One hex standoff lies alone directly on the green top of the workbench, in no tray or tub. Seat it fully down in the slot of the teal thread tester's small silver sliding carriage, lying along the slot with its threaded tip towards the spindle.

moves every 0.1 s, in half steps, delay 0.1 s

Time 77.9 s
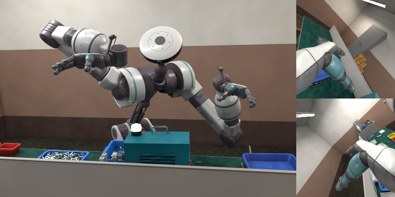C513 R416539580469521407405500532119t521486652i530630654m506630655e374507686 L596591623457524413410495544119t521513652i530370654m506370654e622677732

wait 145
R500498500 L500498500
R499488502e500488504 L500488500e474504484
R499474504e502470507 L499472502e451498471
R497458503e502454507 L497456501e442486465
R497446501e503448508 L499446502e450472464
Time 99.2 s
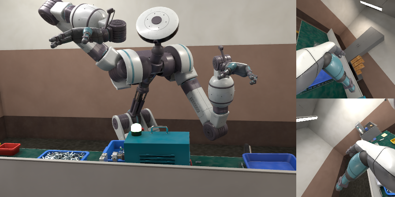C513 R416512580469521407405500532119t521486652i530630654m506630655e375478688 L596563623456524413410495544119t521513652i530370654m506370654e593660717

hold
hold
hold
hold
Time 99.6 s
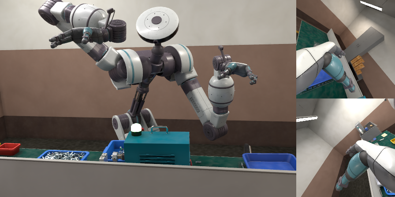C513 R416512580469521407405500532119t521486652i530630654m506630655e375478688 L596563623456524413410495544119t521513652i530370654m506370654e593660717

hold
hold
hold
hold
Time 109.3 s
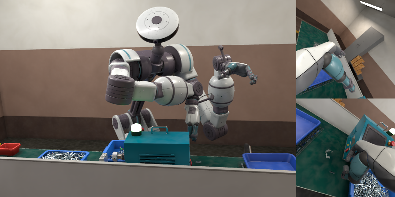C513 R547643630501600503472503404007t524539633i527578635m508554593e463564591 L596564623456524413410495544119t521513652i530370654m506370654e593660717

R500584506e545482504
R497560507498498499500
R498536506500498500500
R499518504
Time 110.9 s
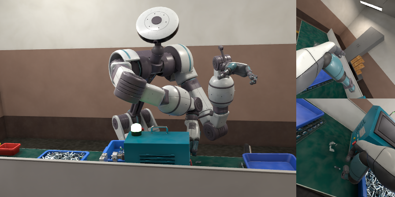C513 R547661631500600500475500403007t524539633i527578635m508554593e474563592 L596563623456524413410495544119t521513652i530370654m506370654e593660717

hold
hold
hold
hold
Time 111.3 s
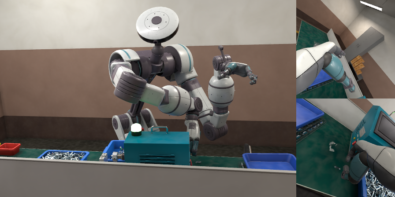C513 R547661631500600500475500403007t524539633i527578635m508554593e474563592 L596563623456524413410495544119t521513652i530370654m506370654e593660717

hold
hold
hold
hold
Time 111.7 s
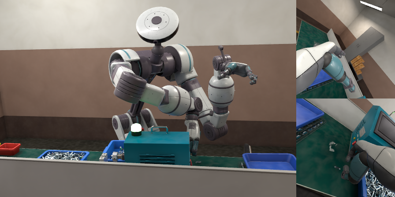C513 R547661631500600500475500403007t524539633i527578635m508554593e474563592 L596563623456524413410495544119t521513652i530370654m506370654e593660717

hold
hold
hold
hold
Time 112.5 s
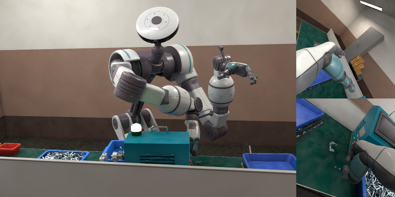C513 R547661631500600500475500403007t524539633i527578635m508554593e474563592 L596563623456524413410495544119t521513652i530370654m506370654e593660717

hold
hold
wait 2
R502504501
R512520502
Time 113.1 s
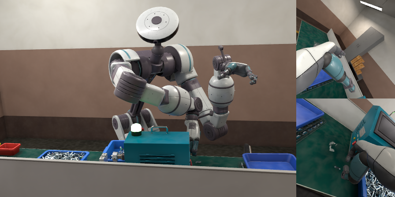C513 R547661631500600500475500403007t524539633i527578635m508554593e474563592 L596563623456524413410495544119t521513652i530370654m506370654e593660717

R520538503500502500500
R522548504
R516546502500502500500
R510536502
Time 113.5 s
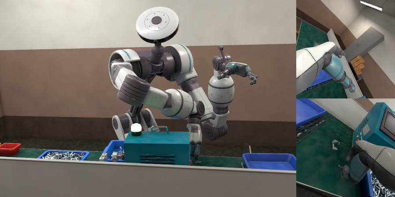C513 R550667632500600500474500403007t524539633i527578635m508554593e478567593 L596564623456524413410495544119t521513652i530370654m506370654e593660717

R502524501t500502500i500499500
R500516500t500505500i500496500
R500512500
R500506500i500496500
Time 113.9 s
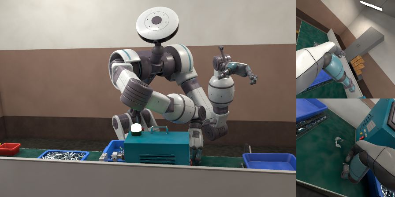C513 R551673632500600500474500404005t524541633i527577635m508554593e480571593 L596563623456524413410495544119t521513652i530370654m506370654e593660717

Rt500503500i500496500
Ri500496500
R500498500t500503500i500496500
Rt500503500i500496500
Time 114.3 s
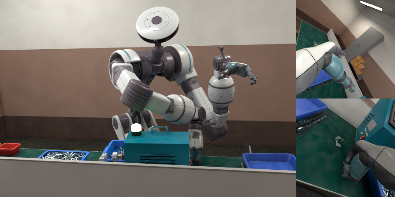C513 R551674632500600500474500404000t524545633i527572635m508554593e480572593 L596563623456524413410495544119t521513652i530370654m506370654e593660717

R500496500t500504500i500495500
R500490500t500500499i500499499
R500482500t501502498i501497498m500500498
R500476500t501504497i501496496m500499496
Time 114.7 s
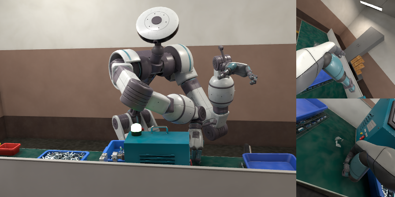C513 R551673632500600500474500404000t524546634i527570636m508554593e480571593 L596564623456524413410495544119t521513652i530370654m506370654e593660717

R500474500
R500482500t501505498i501495497m500500496
Rm500500496
Rm500500496
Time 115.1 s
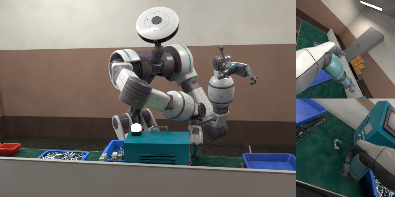C513 R551668632500600500474500404000t524546633i527570635m508554589e479568593 L596563623456524413410495544119t521513652i530370654m506370654e593660717

Rm500500496
hold
Rt500505498m500500496
hold
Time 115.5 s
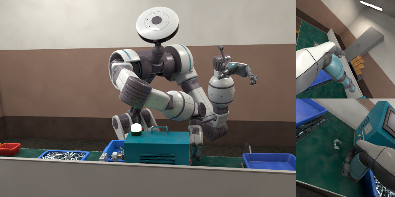C513 R551668632500600500474500404000t524546633i528570635m508554584e479568593 L596564623456524413410495544119t521513652i530370654m506370654e593660717

Rm500501497
hold
hold
Rm500501498
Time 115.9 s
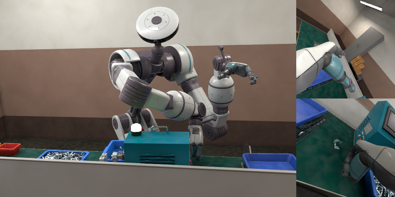C513 R551668632500600500474500404000t524546633i528570635m508555580e479568593 L596563623456524413410495544119t521513652i530370654m506370654e593660717

hold
hold
hold
hold
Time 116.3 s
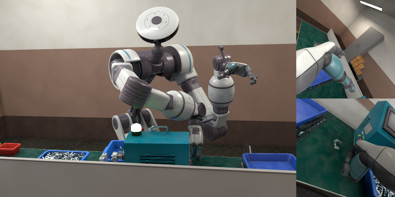C513 R551668632500600500474500404000t524546633i528570635m508556578e479568593 L596563623456524413410495544119t521513652i530370654m506370654e593660717

hold
hold
hold
hold
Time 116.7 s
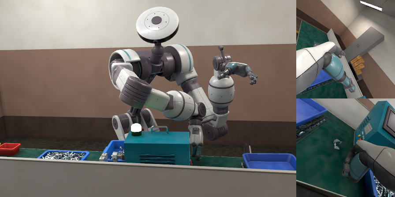C513 R551668632500600500474500404000t524546633i528570635m508556578e479568593 L596563623456524413410495544119t521513652i530370654m506370654e593660717

hold
hold
hold
hold
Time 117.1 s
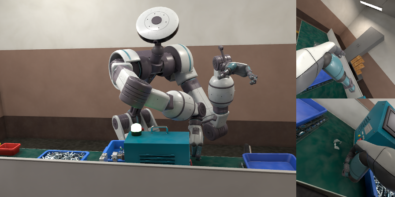C513 R551668632500600500474500404000t524546633i528570635m508556578e479568593 L596563623456524413410495544119t521513652i530370654m506370654e593660717

hold
hold
hold
hold
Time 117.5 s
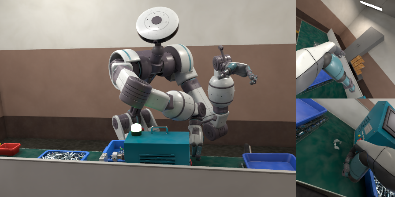C513 R551668632500600500474500404000t524546633i528570635m508556578e479568593 L596563623456524413410495544119t521513652i530370654m506370654e593660717

hold
hold
hold
hold
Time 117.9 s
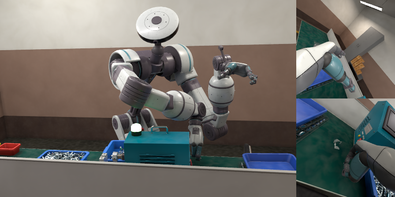C513 R551668632500600500474500404000t524546633i528570635m508556578e479568593 L596563623456524413410495544119t521513652i530370654m506370654e593660717

hold
R500484500500510500500e506486500
R497466501498520499500e516466502
R496446505497530497500e529436507
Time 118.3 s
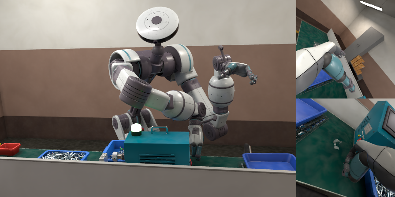C513 R551667632500600500472500404000t524546633i528570635m508556578e480568593 L596564623456524413410495544119t521513652i530370654m506370654e593660717

R491436507495538496500e536416512
R481424512493546491500e531396514
R469418514490552488500e522394515
R458420516489554485500e503404514
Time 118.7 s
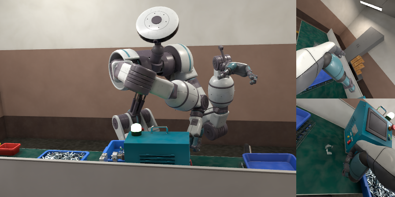C513 R549655633504600496448499415000t524546633i528570635m508556578e485552594 L596563623456524413410495544119t521513652i530370654m506370654e593660717

R451422516487554482500e496408518
R442432519490554481500e476420512
R435434518494554483500e457438507
R428440516497556486500
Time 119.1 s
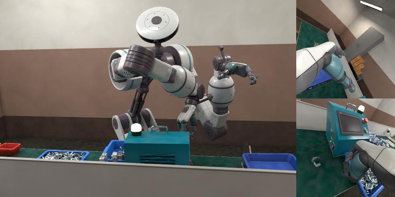C513 R540639636514598484420501440000t524546633i528570635m508556578e483533597 L596564623456524413410495544119t521513652i530370654m506370654e593660717

R420446513499558487500
R415452509504558491500
R413458504507558494500e393482496
R410464500508558495500
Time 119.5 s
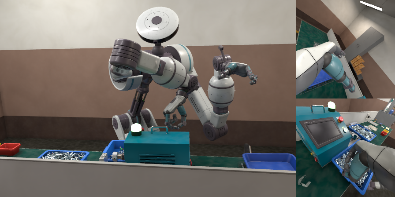C513 R525628638516596476404510475000t524546633i528570635m508556578e467528596 L596564623456524413410495544119t521513652i530370654m506370654e593660717

R407468497508558497500
R405474492508558497500
R402478487508558497500e351532514
R402484482508558497500e343540524
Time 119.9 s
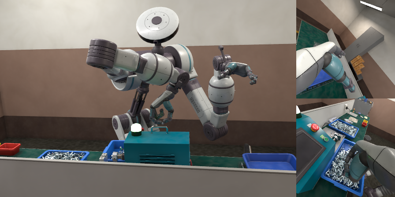C513 R506621638511596475402515515000t524546633i528570635m508556578e441527597 L596563623456524413410495544119t521513652i530370654m506370654e593660716

R403488479505558498500e342538534
R405494475505560498500e343542548
R406496471505558498500e343550558
R408502465509558499500e351562566
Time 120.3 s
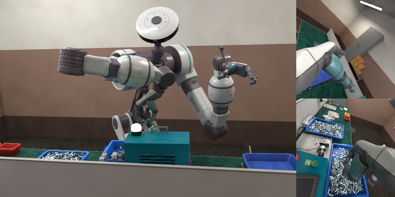C513 R486618634504597476417516553000t524546633i528570635m508556578e409535604 L596563623456524413410495544119t521513652i530370654m506370654e593660717

R410504462513556500500e366566571
R415510459517554500500
R418514456520552499500
R421518453522552500500
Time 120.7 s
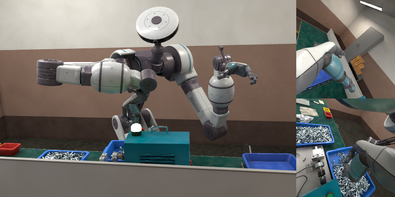C513 R468619627497599485445511583000t524546633i528570635m508556578e380549619 L595563623456524413410495544119t521513652i530370654m506370654e593660717

R422522451524552498500
R427528451524552498500
R430534448522554498500
R438542449518552498500
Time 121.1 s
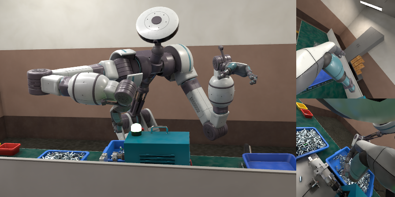C513 R452623618497600504479496598000t524546633i528570635m508556578e365561633 L596563623456524413410495544119t521513652i530370654m506370654e593660717

R445550454513548499500
R458554465509540499500
R471552476504528501500
R486540486500514500500
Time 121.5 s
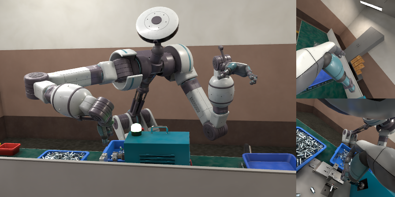C513 R441633610501599516513484598000t524546633i528570635m508556578e358566642 L595563623456524413410495544119t521513652i530370654m506370654e593660717

R496526494
R501514498
R500506500497500501500
hold
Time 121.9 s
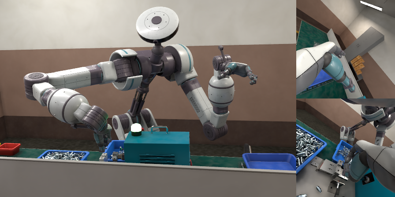C513 R439639608502599516519484597000t524546633i528570635m508556578e358567643 L596563623456524413410495544119t521513652i530370654m506370654e593660717

R500500500
hold
hold
hold
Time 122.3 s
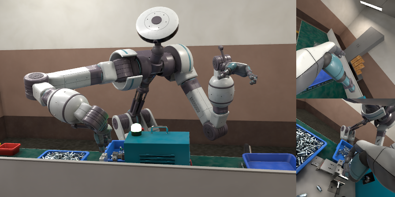C513 R439640608502599515519485597000t524546633i528570635m508556578e358567643 L596563623456524413410495544119t521513652i530370654m506370654e593660717

hold
hold
hold
hold
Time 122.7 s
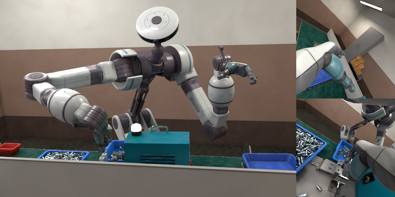C513 R439640608502599515519485597000t524546633i528570635m508556578e358567643 L596563623456524413410495544119t521513652i530370654m506370654e593660717

hold
hold
hold
hold
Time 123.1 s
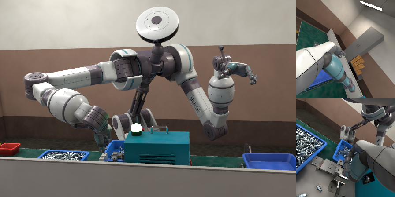C513 R439640608502599515519485597000t524546633i528570635m508556578e358567643 L596563623456524413410495544119t521513652i530370654m506370654e593660717

R500502500
R500514506500502500500
R497528514500506500500
R496536516
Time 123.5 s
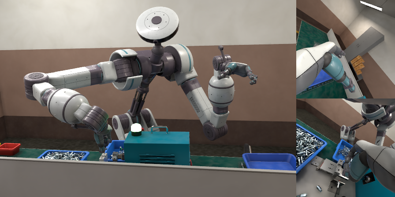C513 R439641608502599515520485597000t524546633i528570635m508556578e357567643 L596563623456524413410495544119t521513652i530370654m506370654e593660717

R498534512500504500500
R500526506
R499518502
R500510500
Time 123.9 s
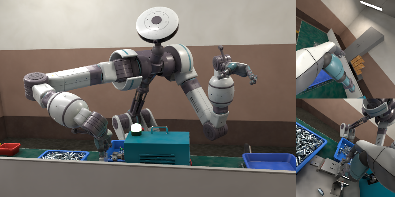C513 R439647611502599516523484596000t524546633i528570635m508556578e357568644 L596563623456524413410495544119t521513652i530370654m506370654e593660717

R500506500t501503499i501496498
Rt500501499i500498499
Rt500499500i500501500
hold
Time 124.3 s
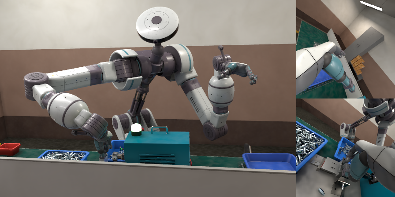C513 R439649611502599515523485596000t524546633i528570635m508556578e357568644 L596563623456524413410495544119t521513652i530370654m506370654e593660717

Rt500499500i500502500
Rt500498500
Rt500495501i500503500
Rt500494501i499503500
